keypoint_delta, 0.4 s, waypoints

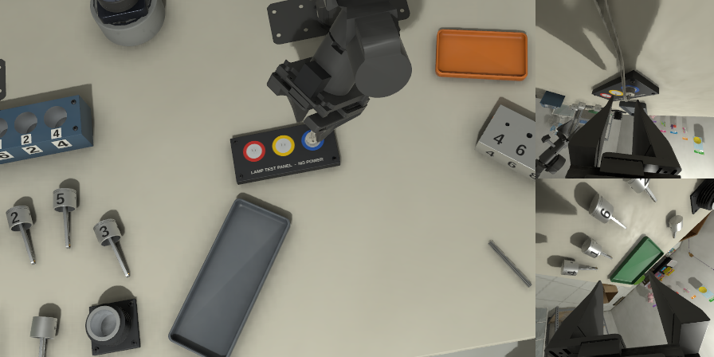R -538 710 183, 11 84 -53, 86 -35 -38, 75. L -25 778 337, -51 75 -42, 66 3 -75, 36. Camera 820, -10 94 32, 99 11 0

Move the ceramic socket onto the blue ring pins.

R500500500 L501445497500496495500499495
